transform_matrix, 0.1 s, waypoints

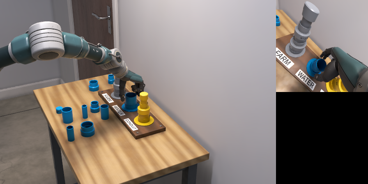R 645 -313 75, -1 0 -100, 100 1 -1, 64, tips 15 7 125, 24 86 126, 7 86 126, -10 41 65, -21 40 59. Base. Camera -140 -1386 796, 54 70 -47, 79 -61 -1
matrix: -0.008 1.000 -0.013 0.645 1.000 0.008 0.004 -0.313 0.004 -0.013 -1.000 0.075; gripper: 0.064; thumb: 0.015 0.007 0.125; index: 0.024 0.086 0.126; middle: 0.007 0.086 0.126; ring: -0.010 0.041 0.065; little: -0.021 0.040 0.059
base: 0.000 0.000 0.000

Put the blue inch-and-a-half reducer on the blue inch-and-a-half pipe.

matrix: -0.009 1.000 -0.013 0.645 1.000 0.009 0.004 -0.313 0.004 -0.013 -1.000 0.090; gripper: 0.071; thumb: 0.015 0.004 0.124; index: 0.023 0.090 0.126; middle: 0.007 0.090 0.126; ring: -0.010 0.041 0.066
